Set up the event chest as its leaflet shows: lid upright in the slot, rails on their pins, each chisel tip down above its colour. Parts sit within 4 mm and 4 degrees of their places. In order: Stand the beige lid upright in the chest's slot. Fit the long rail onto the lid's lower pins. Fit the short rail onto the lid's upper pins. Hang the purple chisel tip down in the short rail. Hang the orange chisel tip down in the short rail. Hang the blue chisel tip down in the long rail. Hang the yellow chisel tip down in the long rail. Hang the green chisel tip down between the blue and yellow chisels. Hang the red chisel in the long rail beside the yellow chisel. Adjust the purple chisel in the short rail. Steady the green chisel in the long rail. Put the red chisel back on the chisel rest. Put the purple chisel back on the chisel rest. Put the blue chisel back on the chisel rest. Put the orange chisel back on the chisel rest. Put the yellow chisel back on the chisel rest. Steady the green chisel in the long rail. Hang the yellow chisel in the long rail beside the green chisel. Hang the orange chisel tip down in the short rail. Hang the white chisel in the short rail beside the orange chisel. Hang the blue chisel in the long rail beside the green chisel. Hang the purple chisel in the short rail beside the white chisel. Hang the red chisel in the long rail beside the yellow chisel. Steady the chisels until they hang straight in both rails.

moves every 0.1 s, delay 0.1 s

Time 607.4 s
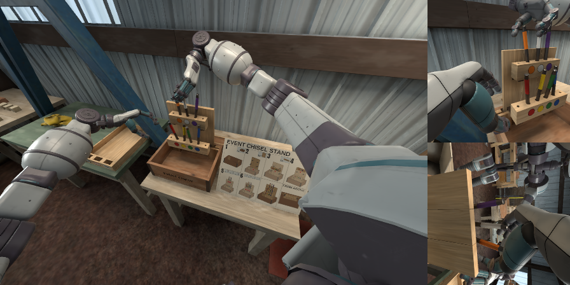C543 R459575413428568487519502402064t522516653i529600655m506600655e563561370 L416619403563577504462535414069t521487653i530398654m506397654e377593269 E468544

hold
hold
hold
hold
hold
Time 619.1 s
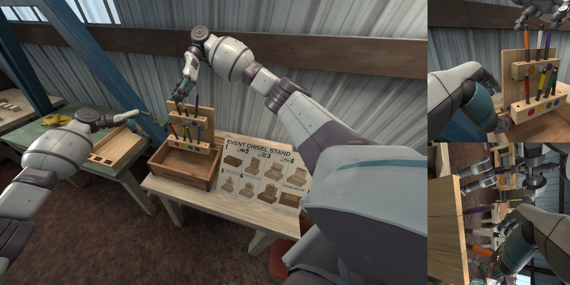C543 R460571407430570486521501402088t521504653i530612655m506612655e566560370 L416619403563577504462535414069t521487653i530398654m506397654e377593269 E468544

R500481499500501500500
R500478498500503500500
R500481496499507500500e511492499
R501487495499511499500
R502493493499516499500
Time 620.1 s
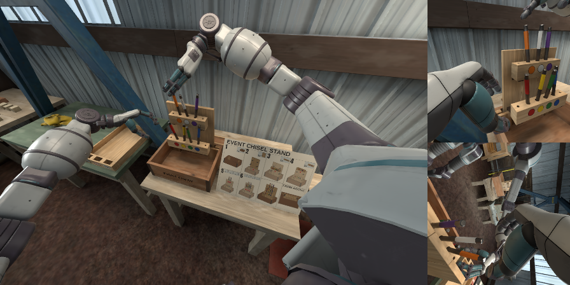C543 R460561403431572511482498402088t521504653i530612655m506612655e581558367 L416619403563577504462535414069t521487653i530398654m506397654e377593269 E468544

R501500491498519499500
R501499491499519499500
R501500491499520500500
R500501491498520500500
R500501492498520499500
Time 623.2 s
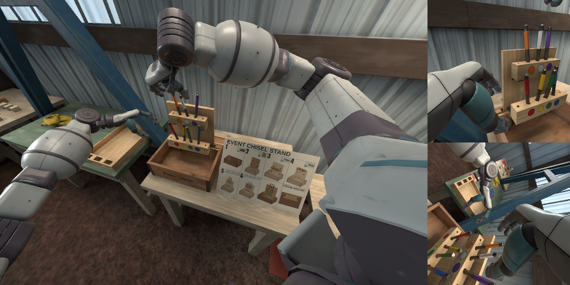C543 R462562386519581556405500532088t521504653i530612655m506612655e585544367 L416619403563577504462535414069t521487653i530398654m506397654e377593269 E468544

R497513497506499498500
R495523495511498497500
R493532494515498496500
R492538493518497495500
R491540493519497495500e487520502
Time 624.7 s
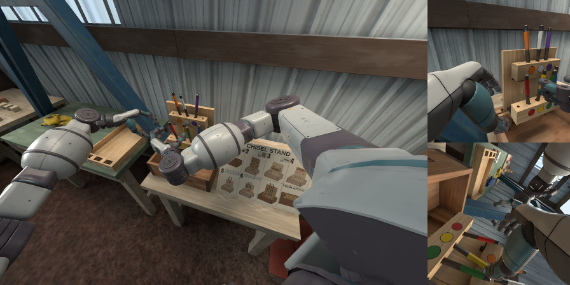C543 R452613383522510597402501522088t521504653i530612655m506612655e566574367 L416619403563577504462535414069t521487653i530398654m506397654e377593269 E468544

R500533512508500498500e495515496
R500521512505500499500e498508497
R501512510
R502509506
hold
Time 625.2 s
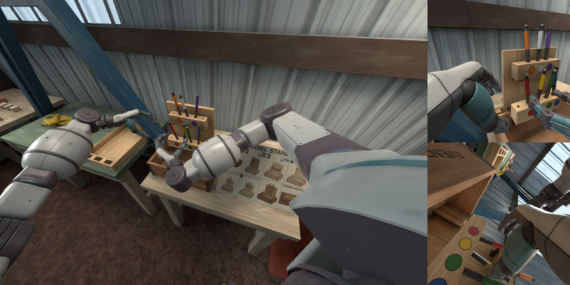C543 R452626388522499598402501522088t522504653i530612655m506612655e563581366 L416619403563577504462535414069t521487653i530398654m506397654e377593269 E468544

hold
hold
hold
R498501506
R497502511
R498503515
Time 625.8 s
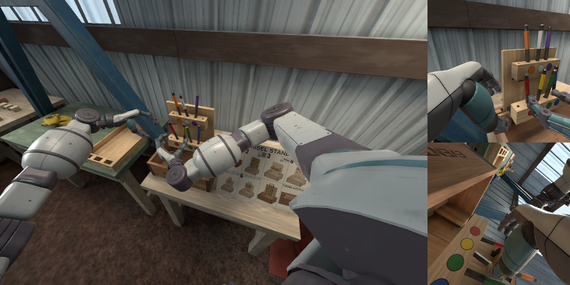C543 R452626389522499598402501522088t522504653i530612655m506612655e564581366 L416619403563577504462535414069t521487653i530398654m506397654e377593269 E468544

R501502515
R503500515
R503498512
R502491509e504490503
R500483505e503487504
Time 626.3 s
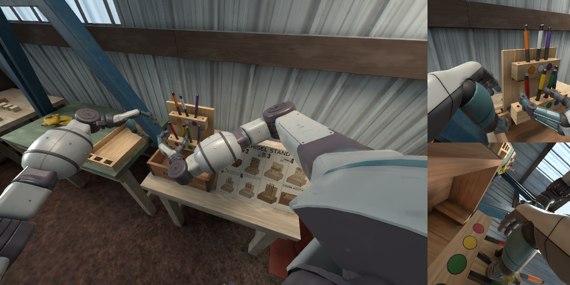C543 R452626396522499598402501522088t522504653i530612655m506612655e566580366 L416619403563577504462535414069t521487653i530398654m506397654e377593269 E468544

R498475503e503486504
R498474501e503487503
R498476500
R499481500
R499490500
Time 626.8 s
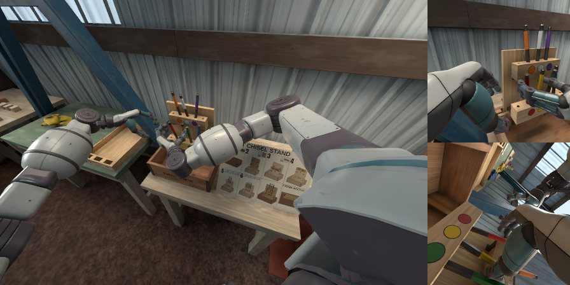C543 R452615398522499598402501522088t522504653i530612655m506612655e568573367 L416619403563577504462535414069t521487653i530398654m506397654e377593269 E468544

R499495501
R498498501
hold
hold
hold
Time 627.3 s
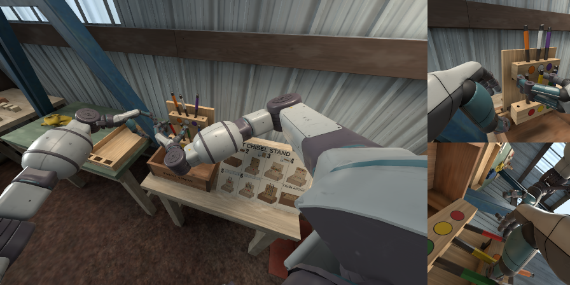C543 R451613398522499598402501522088t522504653i530612655m506612655e568572368 L416619403563577504462535414069t521487653i530398654m506397654e377593269 E468544

hold
hold
hold
hold
hold
hold
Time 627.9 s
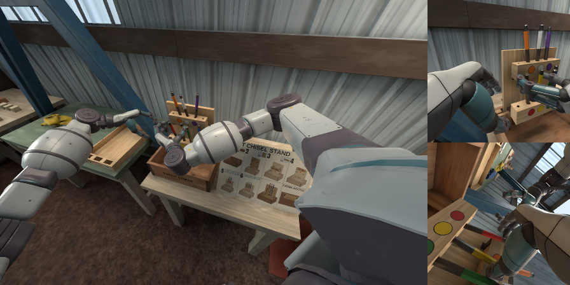C543 R451613398522499598402501522088t522504653i530612655m506612655e568572368 L416619403563577504462535414069t521487653i530398654m506397654e377593269 E468544

hold
hold
hold
hold
hold
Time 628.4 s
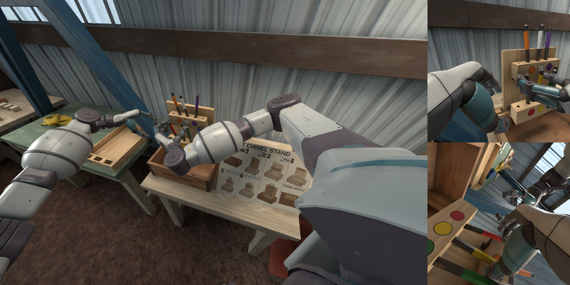C543 R451613398522499598402501522088t522504653i530612655m506612655e568572368 L416619403563577504462535414069t521487653i530398654m506397654e377593269 E468544

hold
hold
hold
hold
hold
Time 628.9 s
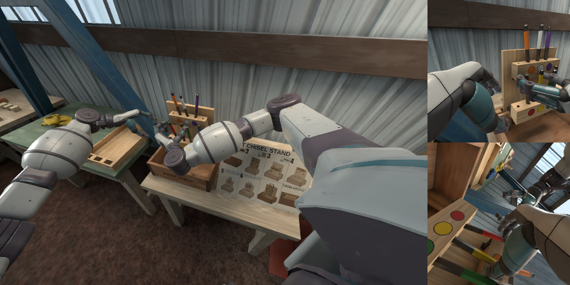C543 R451613398522499598402501522088t522504653i530612655m506612655e568572368 L416619403563577504462535414069t521487653i530398654m506397654e377593269 E468544

hold
hold
hold
hold
hold
hold
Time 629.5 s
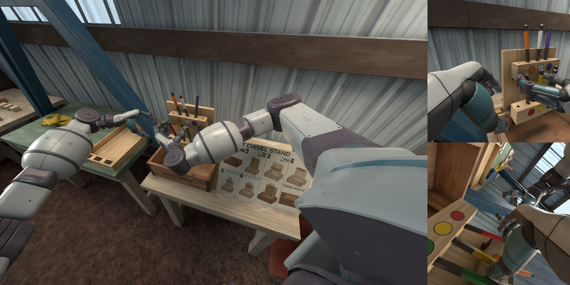C543 R451613398522499598402501522088t522504653i530612655m506612655e568572368 L416619403563577504462535414069t521487653i530398654m506397654e377593269 E468544

hold
hold
hold
hold
hold
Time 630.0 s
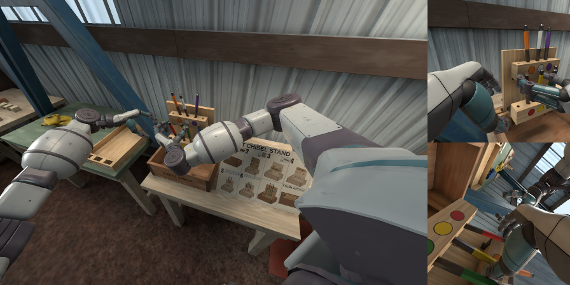C543 R451613398522499598402501522088t522504653i530612655m506612655e568572368 L416619403563577504462535414069t521487653i530398654m506397654e377593269 E468544

hold
hold
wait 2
R498500500
R497500500
R497500500
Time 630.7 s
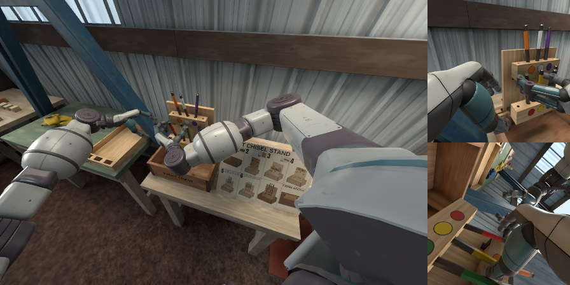C543 R451613398522499598402501522088t522504653i530612655m506612655e567572368 L416619403563577504462535414069t521487653i530398654m506397654e377593269 E468544

R497500500
hold
hold
R500500501
hold
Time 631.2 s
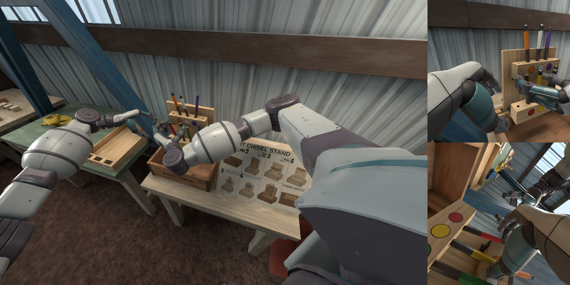C543 R450613398522499598402501522088t522504653i530612655m506612655e566573368 L416619403563577504462535414069t521487653i530398654m506397654e377593269 E468544

R501500500
hold
R503500499
R504500498
R502500491
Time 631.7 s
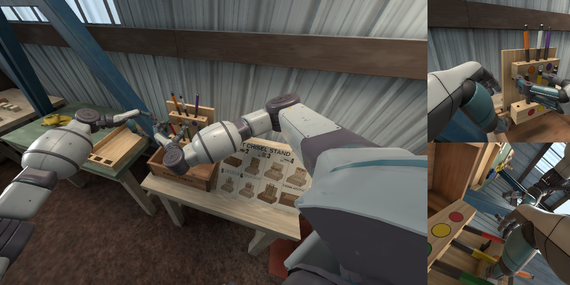C543 R451613398522499598402501522088t522504653i530612655m506612655e567573368 L416619403563577504462535414069t521487653i530398654m506397654e377593269 E468544

R498500483
R496500477e489503501
R496500477
R498500485
hold
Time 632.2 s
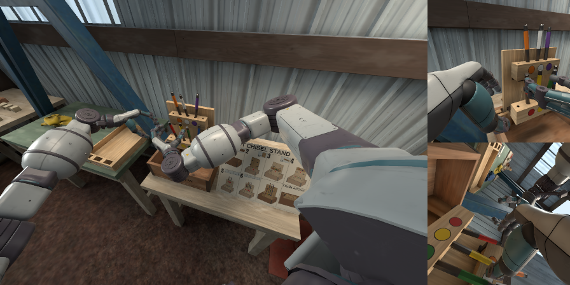C543 R450612390521499598402501521088t522504653i530612655m506612655e564574368 L416619403563577504462535414069t521487653i530398654m506397654e377593269 E468544

hold
hold
R500501495500499500500t500502500i500499500m500498500
R501502489500496500500t500501500i501500500m500500499
R509505483501492500500t500503500i500498500m500499500
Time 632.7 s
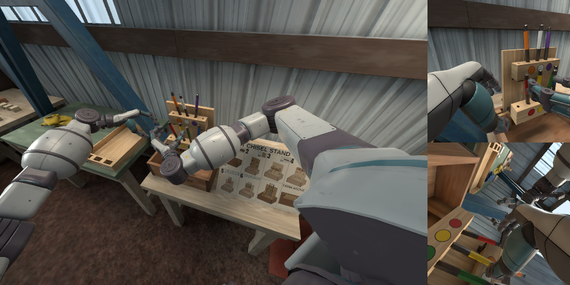C543 R450613388521499598402501521088t522504653i530612655m506612655e564575367 L416619403563577504462535414069t521487653i530398654m506397654e377593269 E468544

R519506481501489500500t500501500i500499500m500499500e532494496
R531508480500485499500t500504500i500496500m500495500e551488493
R539508483500481499500t500507500i500493500m500492500e567482488
R544510486500480499500t500505500i500490500m500495500e577480481
R543509491500479500500t500504500i500495500m500495500e578478475
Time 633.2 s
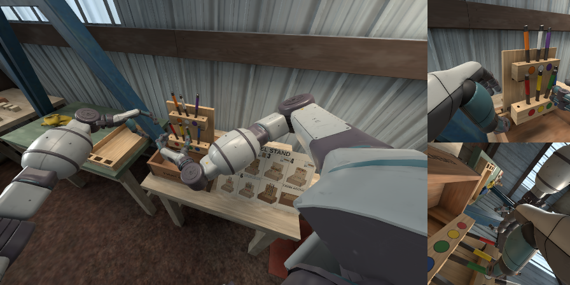C543 R461616377496499600400501496075t522510653i530606655m506605654e591569362 L416619403563577504462535414069t521487653i530398654m506397654e377593269 E468544

R537507498500479500500t500504500i500496500m500496500e573475471
R533508504500479500500e566476468
R529506509500480500500t500502500i500498500m500499500
R527507511500481499500t500502500i500497500m500499500
R521508509500485499500i500499500
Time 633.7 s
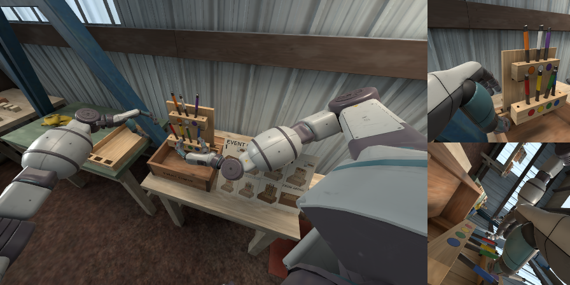C543 R475619377465498594406500465066t522514653i530600655m506601654e617560350 L416619404563577504462536414069t521487653i530398654m506397654e377593269 E468544

R514505507500490499500i500501500
R506502504500495499500i500501500
R502500503
hold
hold
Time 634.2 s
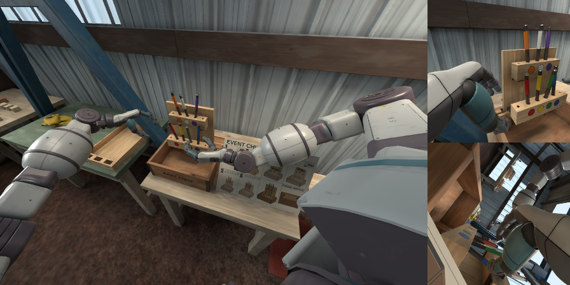C543 R481622379450499587413502451064t522516653i530600655m506600654e627557343 L416619404563577504462535414069t521487653i530398654m506397654e377593269 E468544

R503500510
R506500520
R503500522
R498500517
R492500512
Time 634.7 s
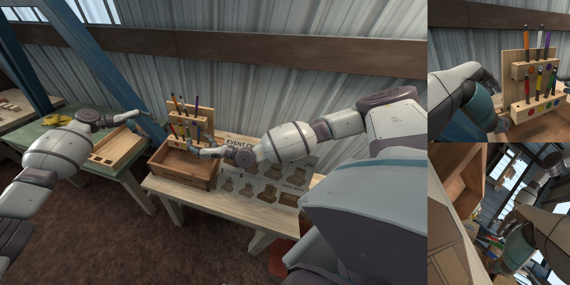C543 R483621385451499587413502451064t522516653i530600655m506600654e627556343 L416619404563577504462535414069t521487653i530398654m506397654e377593269 E468544

R490500511
R491500508
R494500505
R497500502
hold
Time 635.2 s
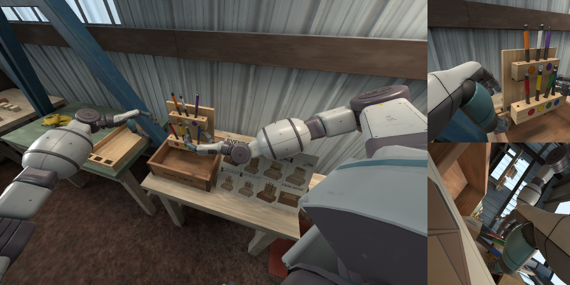C543 R479621390451500587413502451064t522516653i530600655m506600654e624557345 L416620404563577504462535414069t521487653i530398654m506397654e377593269 E468544

hold
R500501500
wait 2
R498500501
R496500500e495499505
R492500495
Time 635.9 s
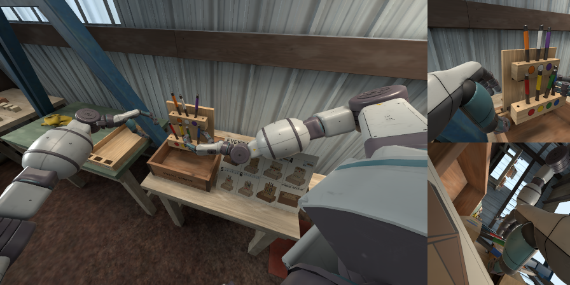C543 R479621390451500587413502451064t522516653i530600655m506600654e624557346 L416619404563577504462535414069t521487653i530398654m506397654e377593269 E468544

R490500490
R491499491
R495500494
hold
R500500499
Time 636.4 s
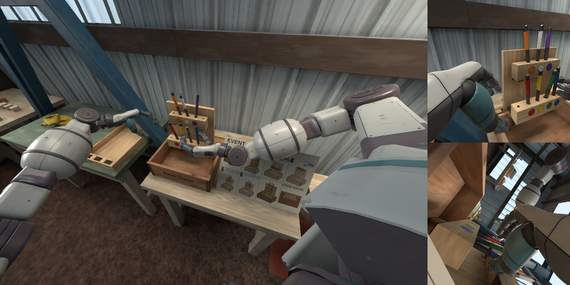C543 R475621387451499587413502451064t522516653i530600655m506600654e621557348 L416619403563577504462535414069t521487653i530398654m506397654e377593269 E468544

hold
R501500501
R502500503
R504500503
R508500498
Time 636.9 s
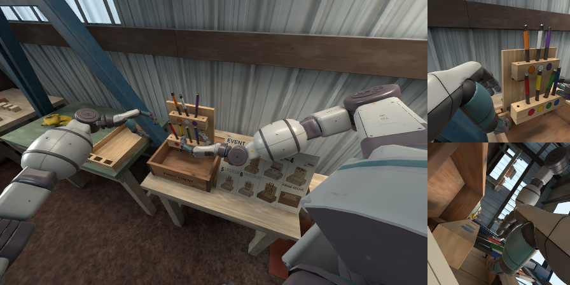C543 R476621387451499587413502451064t522516653i530600655m506600654e621557347 L416619403563577504462535414069t521487653i530398654m506397654e377593269 E468544

R511500492
R511500485
R507500480
R501501477
R497501478e498501501
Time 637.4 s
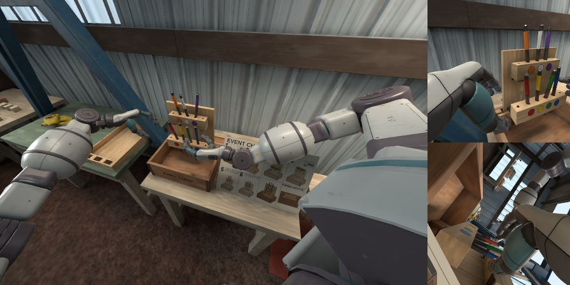C543 R480621381451499587413502451064t522516653i530600655m506600654e625557344 L416619403563577504462535414069t521487653i530398654m506397654e376593269 E468544

R497500486e497499502
hold
R500501499
hold
hold
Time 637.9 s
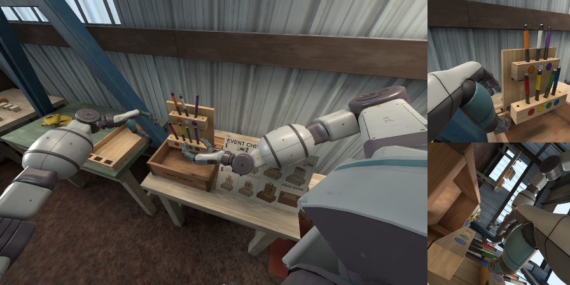C543 R479622376451499587413502451064t522516653i530600655m506600654e624557345 L416620403563577504462535414069t521487653i530398654m506397654e377593269 E468544

hold
R500496496t499497500i500504500m500504500
R500489493t499496500
R500478491
R501468493499499501500t500499500
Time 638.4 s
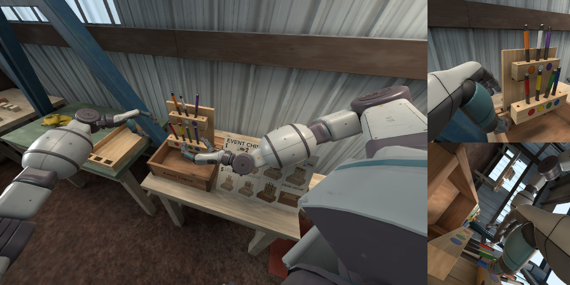C543 R479619374451499587413502451070t521513653i530603655m506603654e625557344 L416619403563577504462535414069t521487653i530398654m506397654e377593269 E468544

R502459498499498501500t500496500i500504500m500503500
R503454505500497500500t500493500i500507500m500507500
R503452511500497500500t500492500i500508500m500508500
R503452515500497500500i500505500
R503457520
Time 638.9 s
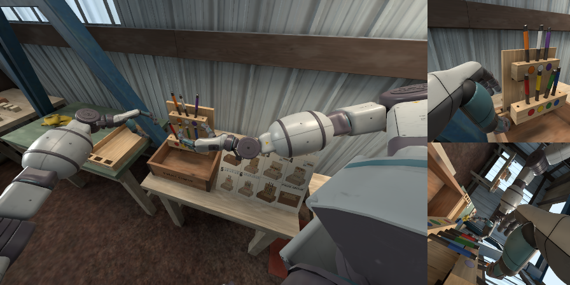C543 R480597376447500585415501447086t521505653i530611655m506611654e634551337 L416619403563577504462535414069t521487653i530398654m506397654e377593269 E468544

R503463524500498500500
R502471528
R502477531
R501485525
R501490517
